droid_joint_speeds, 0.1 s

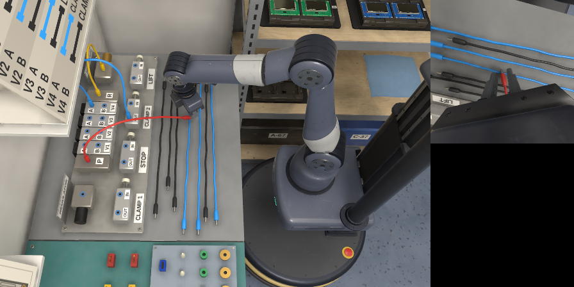R joints 14 25 83 -6 79 -43, 454 -127 52, -13 -8 -99, -50 87 0, 23. Torso joints 301. Base. Camera 426 545 1073, -4 -48 -88, -100 1 4

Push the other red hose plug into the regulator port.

[0.00, 0.01, -0.01, 0.00, -0.01, 0.01, 0.79, 0.000, 0.000, 0.000, 0.00]
